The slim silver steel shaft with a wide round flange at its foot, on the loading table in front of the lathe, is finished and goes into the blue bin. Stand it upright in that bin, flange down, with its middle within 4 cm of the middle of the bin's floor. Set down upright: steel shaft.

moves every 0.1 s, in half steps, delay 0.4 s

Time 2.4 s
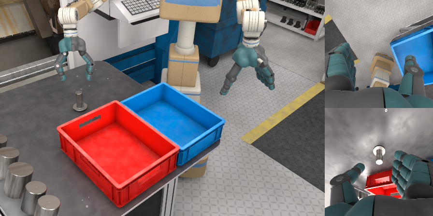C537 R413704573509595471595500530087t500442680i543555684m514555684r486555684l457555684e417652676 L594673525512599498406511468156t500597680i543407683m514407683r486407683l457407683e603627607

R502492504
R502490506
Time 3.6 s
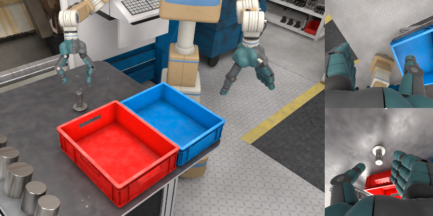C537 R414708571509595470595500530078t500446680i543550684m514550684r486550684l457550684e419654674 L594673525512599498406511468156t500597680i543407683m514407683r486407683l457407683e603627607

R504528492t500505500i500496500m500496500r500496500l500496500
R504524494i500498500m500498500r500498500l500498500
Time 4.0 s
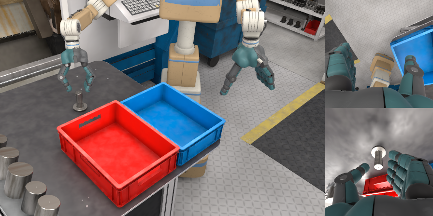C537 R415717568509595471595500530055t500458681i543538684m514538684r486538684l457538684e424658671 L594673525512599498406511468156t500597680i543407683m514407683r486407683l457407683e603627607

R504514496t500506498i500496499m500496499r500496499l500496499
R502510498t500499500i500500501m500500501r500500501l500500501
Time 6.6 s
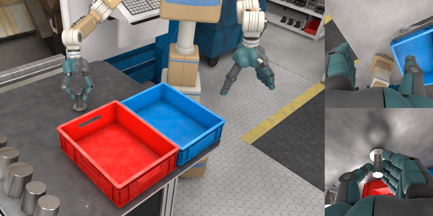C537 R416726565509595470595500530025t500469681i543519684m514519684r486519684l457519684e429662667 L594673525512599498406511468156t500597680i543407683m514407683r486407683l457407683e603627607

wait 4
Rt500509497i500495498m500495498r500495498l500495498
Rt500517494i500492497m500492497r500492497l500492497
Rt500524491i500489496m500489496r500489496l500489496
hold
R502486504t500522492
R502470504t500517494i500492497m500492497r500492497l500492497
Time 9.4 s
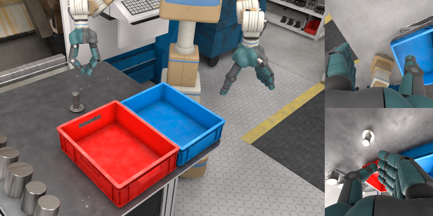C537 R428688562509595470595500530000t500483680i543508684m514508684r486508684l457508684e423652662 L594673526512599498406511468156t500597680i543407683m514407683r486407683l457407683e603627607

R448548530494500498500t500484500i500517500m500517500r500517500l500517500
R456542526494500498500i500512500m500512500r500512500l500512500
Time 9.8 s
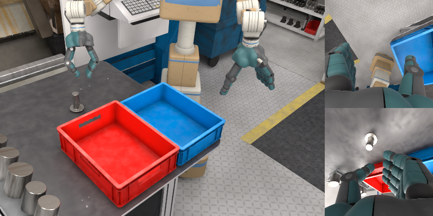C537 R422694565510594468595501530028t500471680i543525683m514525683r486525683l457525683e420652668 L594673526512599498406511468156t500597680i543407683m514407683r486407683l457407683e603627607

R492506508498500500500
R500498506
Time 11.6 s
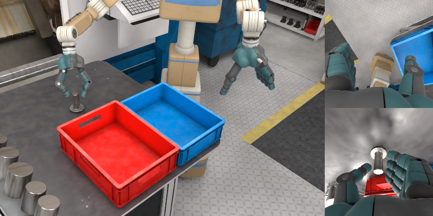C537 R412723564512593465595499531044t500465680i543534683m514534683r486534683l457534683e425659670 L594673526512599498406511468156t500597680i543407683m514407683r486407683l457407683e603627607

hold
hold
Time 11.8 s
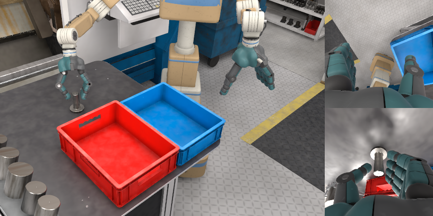C537 R412724563512593465595500531045t500464680i543534683m514534683r486534683l457534683e426660669 L594673525512599498406511468156t500597680i543407683m514407683r486407683l457407683e603627607

hold
Rt500504500i500496500m500496500r500496500l500496500
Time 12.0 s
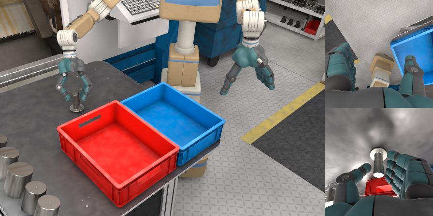C537 R412726563512593464595500531046t500463680i543534683m514534683r486534683l457534683e427660668 L594673525512599498406511468156t500597680i543407683m514407683r486407683l457407683e603627607

hold
Ri500496500m500496500r500496500l500496500
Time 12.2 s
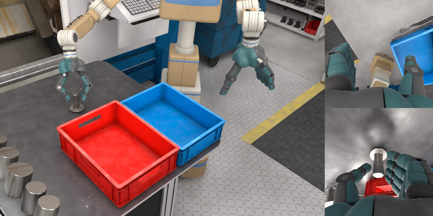C537 R413726563512593464595500531046t500463680i543534683m514534683r486534683l457534683e427661668 L594673526512599498406511468156t500597680i543407683m514407683r486407683l457407683e603627607

Rt500504500i500496500m500496500r500496500l500496500
Ri500496500m500496500r500496500l500496500
Rt500504500i500496500m500496500r500496500l500496500
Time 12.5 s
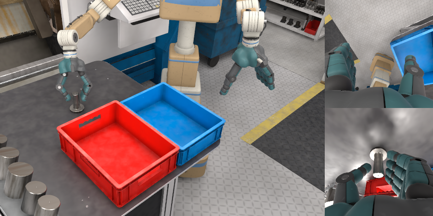C537 R413726563512593464595500531043t500464680i543532683m514532683r486532683l457532683e427661668 L594673525512599498406511468156t500597680i543407683m514407683r486407683l457407683e603627607

Ri500496500m500496500r500496500l500496500
Rt500503501i500496501m500496501r500496501l500496501
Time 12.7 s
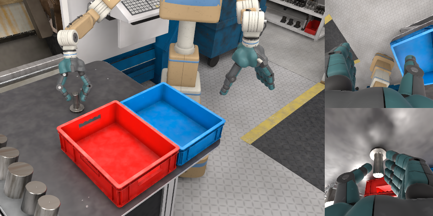C537 R413726563512593464595500531039t500466680i543530683m514530683r486530683l457530683e427661668 L594673525512599498406511468156t500597680i543407683m514407683r486407683l457407683e603627607

Rt500503501i500496501m500496501r500496501l500496501
Rt500499500i500496500m500496500r500496500l500496500
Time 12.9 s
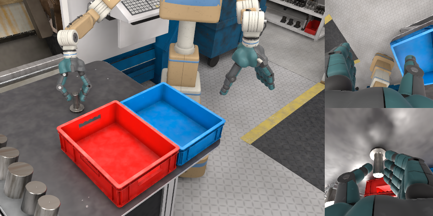C537 R413726563512593464595500531034t500468680i543527683m514527683r486527683l457527683e427661668 L594673525512599498406511468156t500597680i543407683m514407683r486407683l457407683e603627607

Rt500498500i500494500m500494500r500494500l500494500
Ri500494500m500494500r500499500l500494500
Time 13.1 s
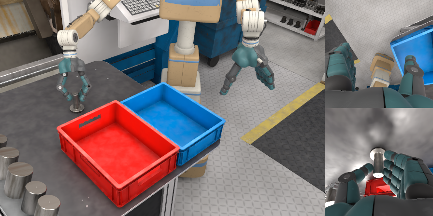C537 R413726563512593464595500531030t500469680i543525683m514525683r486525683l457525683e427661668 L594673525512599498406511468156t500597680i543407683m514407683r486407683l457407683e603627607

Ri500494500m500494500l500494500
Ri500494499m500494499l500494499
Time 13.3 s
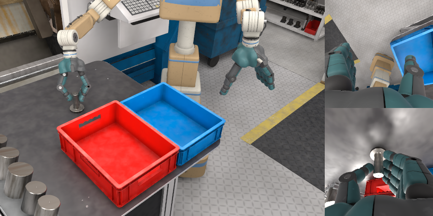C537 R412726563512593464595500531027t500470680i543523684m514523684r486523684l457523684e427661668 L594673525512599498406511468156t500597680i543407683m514407683r486407683l457407683e603627607

R498496502i500493499m500493499l500493499
Rm500498499
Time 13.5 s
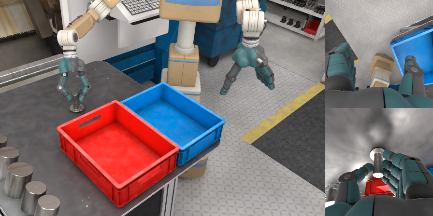C537 R413726563512593464595500531026t500469680i543520684m514520684r486520684l457520684e427661668 L594673526512599498406511468156t500597680i543407683m514407683r486407683l457407683e603627607

Ri500494499l500494499
Ri500494499l500494499
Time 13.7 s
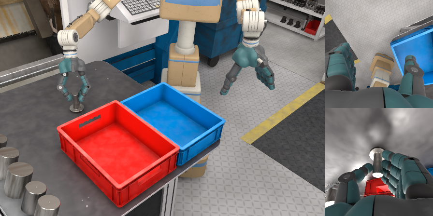C537 R413726563512593464595500531026t500468680i543519684m514519684r486519684l457519684e427661668 L594673526512599498406511468156t500597680i543407683m514407683r486407683l457407683e603627607

hold
hold
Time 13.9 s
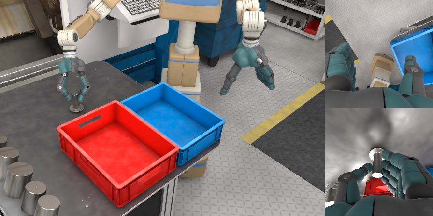C537 R413726563512593464595500531025t500467680i543518684m514518684r486518684l457518684e427661668 L594673526512599498406511468156t500597680i543407683m514407683r486407683l457407683e603627607

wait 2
Ri500497499l500497499
Rt500508498i500495498m500495498r500495498l500495498
Rt500517495i500492497m500492497r500492497l500492497
Rt500524492i500489496m500489496r500489496l500489496
R502486504t500522492
R502470504m500489496r500489496
R504444500
R508418498
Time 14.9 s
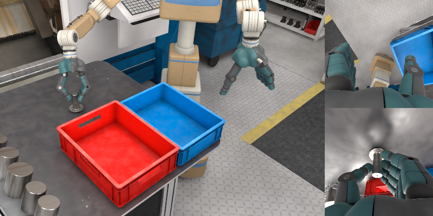C537 R413726563512593464595500531023t500469680i543517684m514517684r486517684l457517684e427661668 L594673525512599498406511468156t500597680i543407683m514407683r486407683l457407683e603627607

R518400500
R526390498
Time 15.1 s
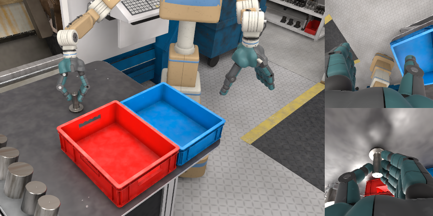C537 R412726563512593465595499530022t500469680i543517684m514517684r486517684l457516684e427661668 L594673525512599498406511468156t500597680i543407683m514407683r486407683l457407683e603627607

R536392494
R542404490
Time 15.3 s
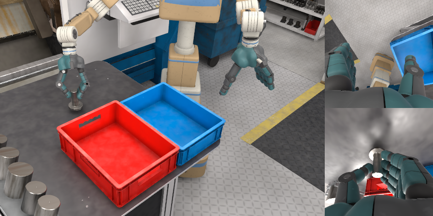C537 R412720563511593465595500530022t500469680i543516684m514516684r486517684l457516684e426659669 L594673525512599498406511468156t500597680i543407683m514407683r486407683l457407683e603627607

R542418490
R536432492
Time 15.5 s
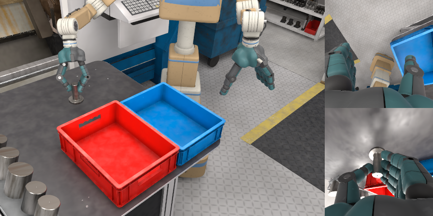C537 R414709563511593465595500530022t500469680i543516684m514516684r486517684l457516684e423657669 L594673525512599498406511468156t500597680i543407683m514407683r486407683l457407683e603628607

R526452498
R512474502
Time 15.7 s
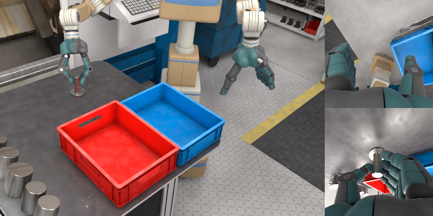C537 R418699562511593464595500530022t500469680i543516684m514516684r486517684l457516684e421653668 L594673526512599498406511468156t500597680i543407683m514407683r486407683l457407683e603627607

hold
hold
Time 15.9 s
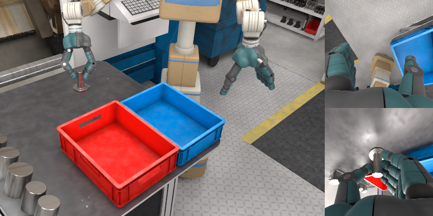C537 R422692560511593464595500530022t500469680i543516684m514516684r486517684l457516684e421651666 L594673525512599498406511468156t500597680i543407683m514407683r486407683l457407683e603627607

hold
hold
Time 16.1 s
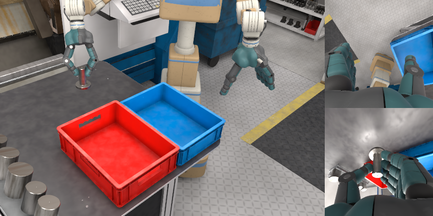C537 R425688560511593465595500530022t500469680i543516684m514516684r486517684l457516684e421650665 L594673525512599498406511468156t500597680i543407683m514407683r486407683l457407683e603627607

hold
R506490504
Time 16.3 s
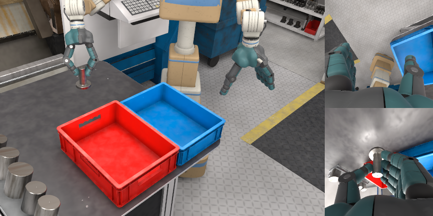C537 R424688560511593465595500530022t500469680i543516684m514516684r486517684l457516684e420650665 L594673525512599498406511468156t500597680i543407683m514407683r486407683l457407683e603628607

hold
hold
R502490504
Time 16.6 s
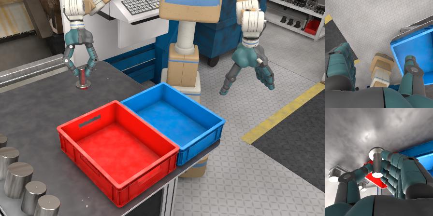C537 R424688560512593465595500531022t500469680i543516684m514516684r486517684l457516684e420650665 L594673525512599498406511468156t500597680i543407683m514407683r486407683l457407683e603628607

hold
R506490502
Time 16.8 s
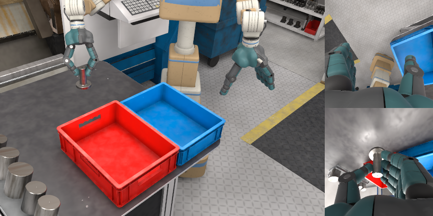C537 R425688560512593465595500531022t500469680i543516684m514516684r486517684l457516684e421650664 L594673525512599498406511468156t500597680i543407683m514407683r486407683l457407683e603628607

R528490498
R556490492
R584490486500496500500
R600492482
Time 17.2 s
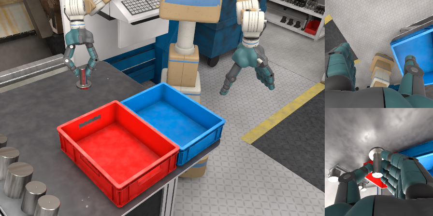C537 R425688560512593465595500531022t500469680i543516684m514516684r486517684l457516684e421650664 L594673525512599498406511468156t500597680i543407683m514407683r486407683l457407683e603628607

R608492480500496500500
R608492480500494500500
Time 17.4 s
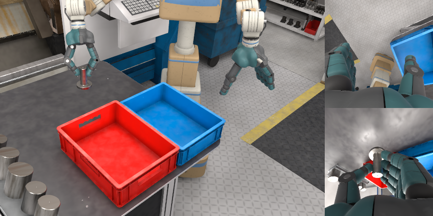C537 R427688559512593465595500530022t500469680i543516684m514516684r486517684l457516684e422651664 L594673525512599498406511468156t500597680i543407683m514407683r486407683l457407683e603627607

R608490480500492500500
R608490480500492500500
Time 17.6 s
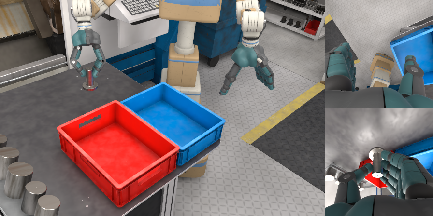C537 R435688558512593465595500531022t500469680i543516684m514516684r486517684l457516684e426655660 L594673525512599498406511468156t500597680i543407683m514407683r486407683l457407683e603627607

R608490480502494500500
R608492480502494500500
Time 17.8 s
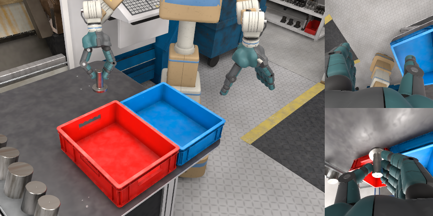C537 R447688555512593465595500533022t500469680i543516684m514516684r486517684l457516684e434659656 L594673525512599498406511468156t500597680i543407683m514407683r486407683l457407683e603627607

R610492480500494500500
R608492480500492500500
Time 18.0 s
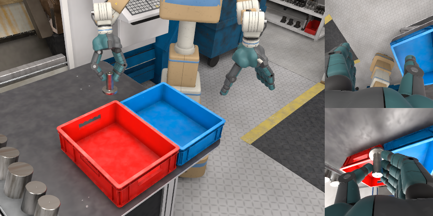C537 R458688552513593466594500535022t500469680i543516684m514516684r486517684l457516684e442663651 L594673525512599498406511468156t500597680i543407683m514407683r486407683l457407683e603628607

R608490480500492498500
R608492480500494498500
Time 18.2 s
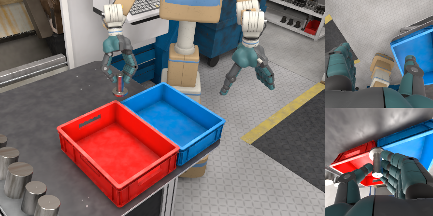C537 R470688549514593467593500537022t500469680i543516684m514516684r486517684l457516684e452665646 L594673525512599498406511468156t500597680i543407683m514407683r486407683l457407683e603628607

R606502482500494500500
R602514482
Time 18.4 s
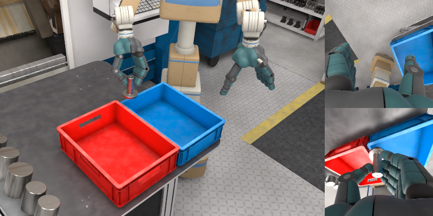C537 R481688547514594468592500539022t500469680i543516684m514516684r486517684l457516684e462666641 L594673525512599498406511468156t500597680i543407683m514407683r486407683l457407683e603628607

R592536484498496500500 L502496508
R580556488498496500500
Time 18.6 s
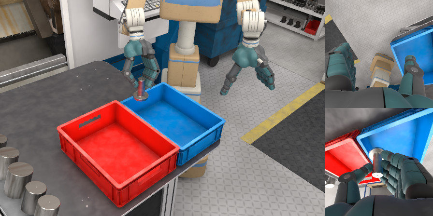C537 R493688544516594469591499542022t500469680i543516684m514516684r486517684l457516684e472666638 L594673525512599498406511468156t500597680i543407683m514407683r486407683l457407683e603628607

R556576494
R536582498
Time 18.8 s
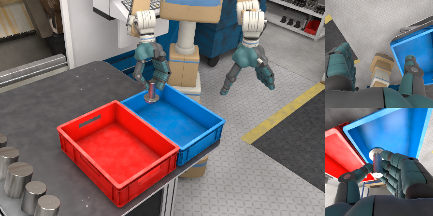C537 R504689541516594469590499544022t500469680i543516684m514516684r486517684l457516684e481666635 L594673525512599498406511468156t500597680i543407683m514407683r486407683l457407683e603628607

R514580502498500498500
R502572504
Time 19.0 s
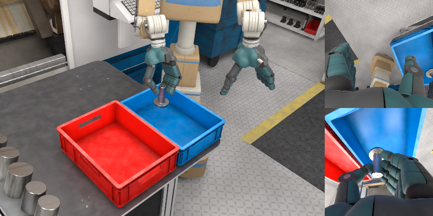C537 R515693539516594470589499545022t500469680i543516684m514516684r486517684l457516684e490665635 L594673525512599498406511468156t500597680i543407683m514407683r486407683l457407683e603628607

R494558504
R496544506
